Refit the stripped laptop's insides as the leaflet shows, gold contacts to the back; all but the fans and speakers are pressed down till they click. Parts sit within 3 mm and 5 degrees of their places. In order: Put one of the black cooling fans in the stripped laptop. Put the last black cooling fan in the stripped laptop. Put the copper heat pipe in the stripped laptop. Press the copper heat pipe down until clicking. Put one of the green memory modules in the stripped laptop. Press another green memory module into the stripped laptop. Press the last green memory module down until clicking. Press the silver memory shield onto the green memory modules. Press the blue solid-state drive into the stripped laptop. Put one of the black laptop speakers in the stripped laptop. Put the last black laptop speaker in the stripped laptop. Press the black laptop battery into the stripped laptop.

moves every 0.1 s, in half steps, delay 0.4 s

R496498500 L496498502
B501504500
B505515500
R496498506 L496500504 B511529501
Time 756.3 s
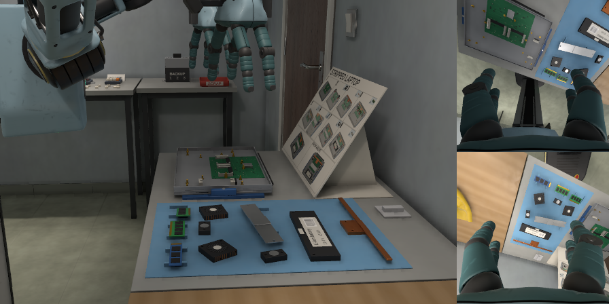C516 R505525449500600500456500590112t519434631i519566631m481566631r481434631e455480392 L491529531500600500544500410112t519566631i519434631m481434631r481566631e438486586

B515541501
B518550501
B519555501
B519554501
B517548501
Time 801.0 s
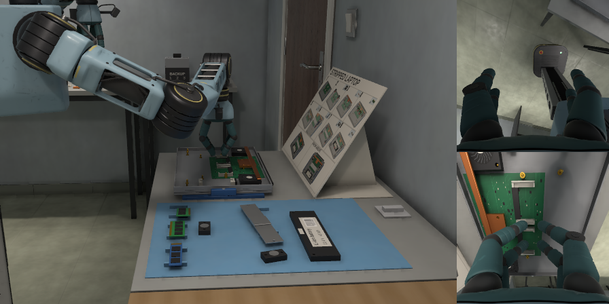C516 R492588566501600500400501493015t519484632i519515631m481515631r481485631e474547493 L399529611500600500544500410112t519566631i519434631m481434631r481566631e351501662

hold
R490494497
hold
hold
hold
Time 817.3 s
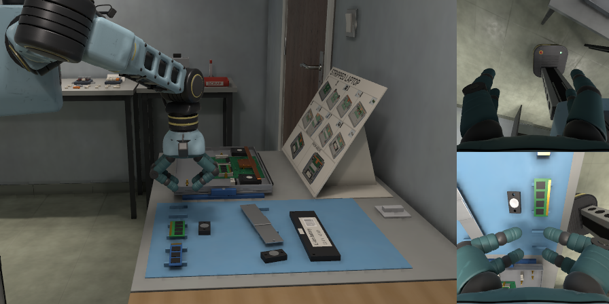C516 R478589484501600500400501492027t519479609i519521609m481521609r481479609e438500428 L399529611500600500544500410112t519566631i519434631m481434631r481566631e349501662

hold
hold
hold
hold
R498498501
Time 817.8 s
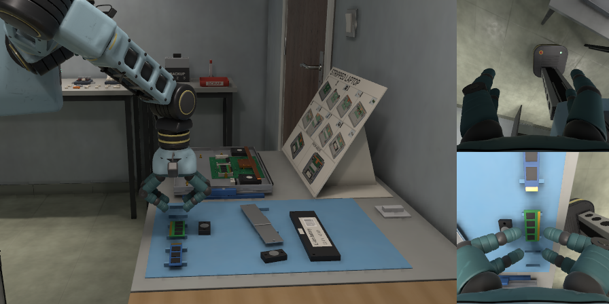C516 R475594475500600500400500492027t519479609i519521609m481521609r481479609e434495428 L399529611500600500544500410112t519566631i519434631m481434631r481566631e349501662

hold
R496498501
hold
R498500501
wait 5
R499524498
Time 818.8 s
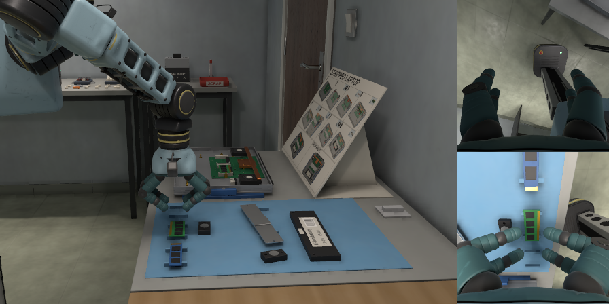C516 R475594475500600500400500492027t519479609i519521609m481521609r481479609e434495428 L399529611500600500544500410112t519566631i519434631m481434631r481566631e349501662

R499548498
R500564500
R500558500
R498538501
R497516499
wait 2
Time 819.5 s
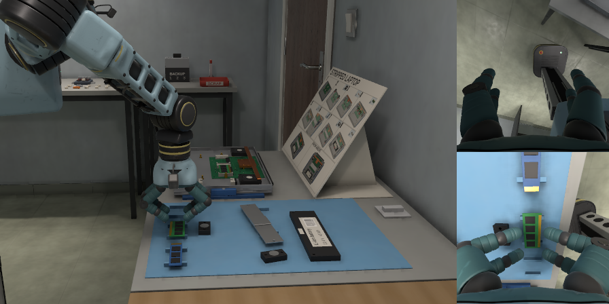C516 R475601475500600500400500492027t519479609i519521609m481521609r481479609e437499428 L399529611500600500544500410112t519566631i519434631m481434631r481566631e349501662

Rm500501501
Ri500496500m500496501
hold
Ri500495500m500496501
Ri500495500m500496501
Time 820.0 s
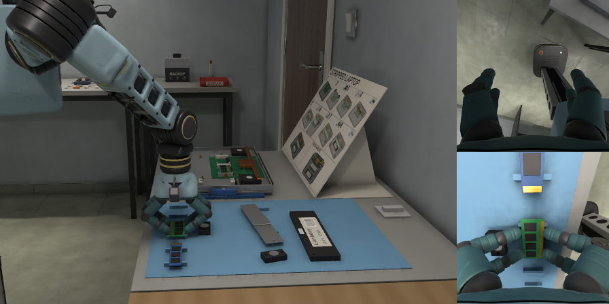C516 R476606475500600500400500492027t519478609i519521609m481521608r481478609e439502428 L399529611500600500544500410112t519566631i519434631m481434631r481566631e349501662

Ri500495500m500496501
Ri500501500m500496501
R500502500t500501499i500499499m500499500
Rt500503498i500497498m500498498r500504498
Rt500504498i500495498m500497498r500506497
R498494501r500505498
R497488499
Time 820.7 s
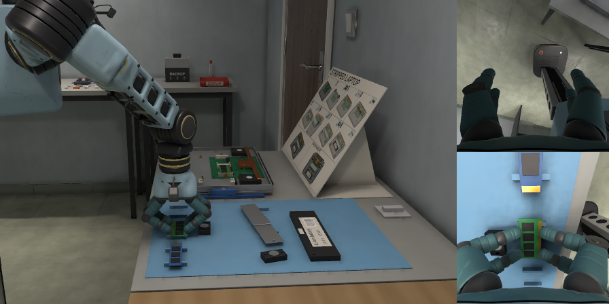C516 R475606475500600500400500492022t519478610i519516609m481516609r481477610e439502428 L399529611500600500544500410112t519566631i519434631m481434631r481566631e349501662

R497480499i500496498m500497499
R497474499
R498472501r500502499
R498474501
R498482501
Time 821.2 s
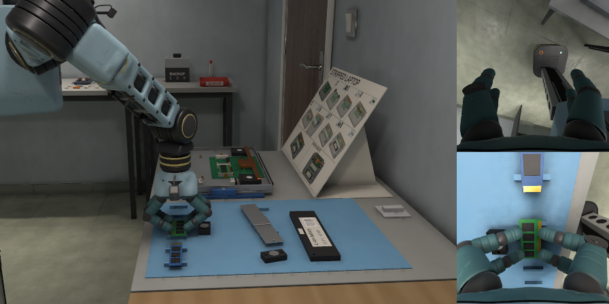C516 R475605475500600500400500492019t519480608i519515609m481515608r481480608e439502428 L399529611500600500544500410112t519566631i519434631m481434631r481566631e349501662

hold
hold
hold
R502478514500488500500
R506458532500472500500
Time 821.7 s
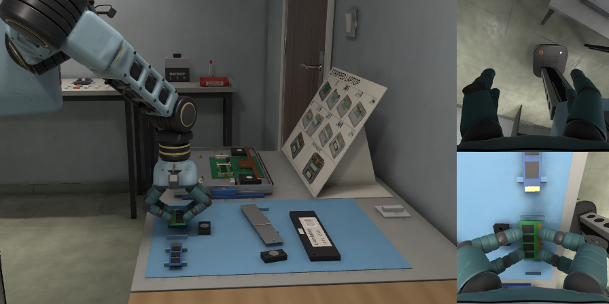C516 R475600475500600500400500492019t519480608i519515608m481515608r481480608e437498428 L399529611500600500544500410112t519566631i519434631m481434631r481566631e349501662

R513456566500444500500
R518472594500418500500
R521488612500402500500
R524496618500398500500
R524498618502398499500
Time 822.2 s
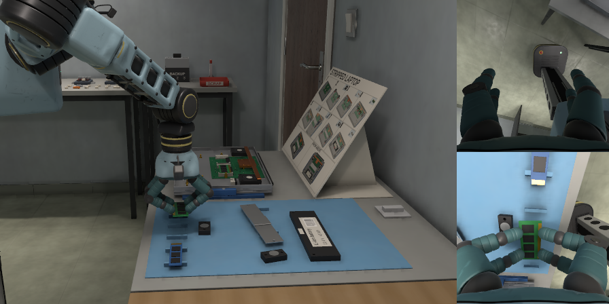C516 R476595478500600500402500482019t519480608i519515608m481515608r481480608e437498428 L399529611500600500544500410112t519566631i519434631m481434631r481566631e349501662

R524498618502396499500
R522500618502396499500e565616586
R523500620502396499500r500502500e566590599
R523500620501396497500e560572607
R523498620501396497500e556552611
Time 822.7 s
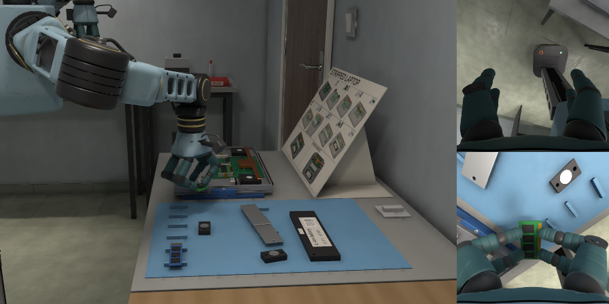C516 R482593503499600500442500419019t519480608i519515608m481515608r481480608e450521433 L399529611500600500544500410112t519566631i519434631m481434631r481566631e349501662

R522498618501396497500
R524498618502396499500
R524498618502396499500
R524500618502396499500
R522500618502396499500
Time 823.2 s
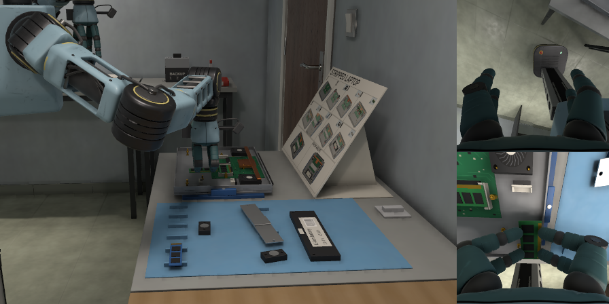C516 R488593531499600500520500402019t519480609i519514608m481514608r481480609e464542455 L399529611500600500544500410112t519566631i519434631m481434631r481566631e349501662

R524500618504396499500
R523502616504398499500
R522508608504404499500
R518522581503426497500
R513532553503450497500
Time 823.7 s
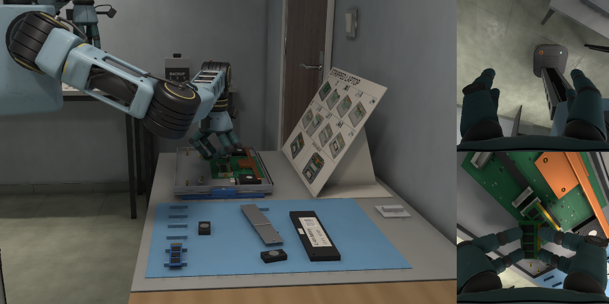C516 R493593558499600499586500448019t519480609i519514608m481514608r481480609e473544482 L399529611500600500544500410112t519566631i519434631m481434631r481566631e349501662

R507528523
R503514507502490499500
hold
hold
hold
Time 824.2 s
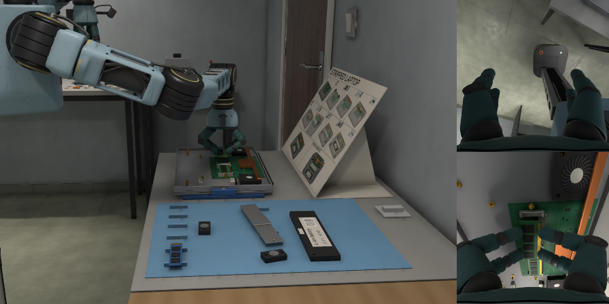C516 R497596578500600499600500506019t519480609i519514608m481514608r481480609e474540504 L399529612500600500544500410112t519566631i519434631m481434631r481566631e349501662

hold
R499500496
hold
R500500496
Rt500503498m500497497
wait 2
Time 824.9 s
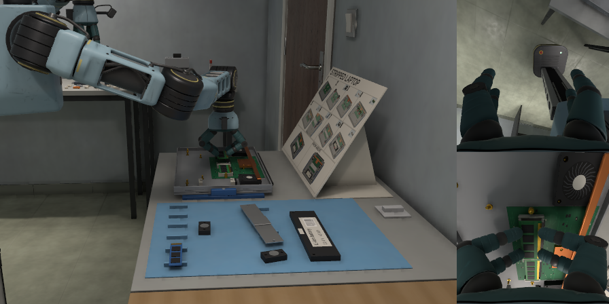C516 R497598578500600500600500508019t519480609i519514608m481514608r481480609e473541506 L399529612500600500544500410112t519566631i519434631m481434631r481566631e349501662

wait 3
R499502496
R499508496
R499512496
R499512498
R499510498
R499510498
R499508498
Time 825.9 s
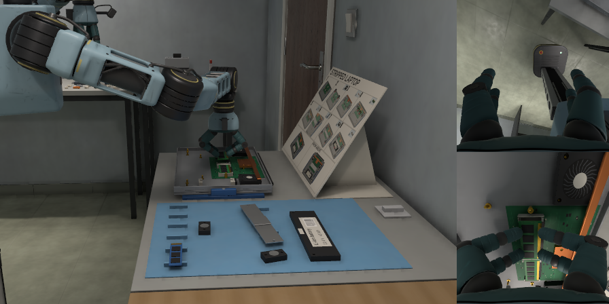C516 R498598578500600500600500508019t519480609i519514608m481514608r481480609e473541505 L399529612500600500544500410112t519566631i519434631m481434631r481566631e349501662

R499508498
hold
hold
hold
R499510498
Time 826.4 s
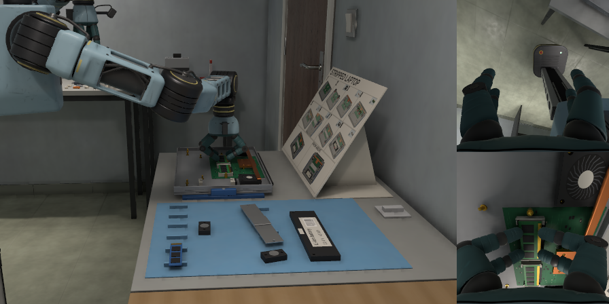C516 R498601578500600500600500508019t519480608i519514608m481515608r481480609e473542506 L399529612500600500544500410112t519566631i519434631m481434631r481566631e349501662

R499516496
R499520496
R499524496500502500500
R499526498t500502500m500497499r500503499
R501528497
hold
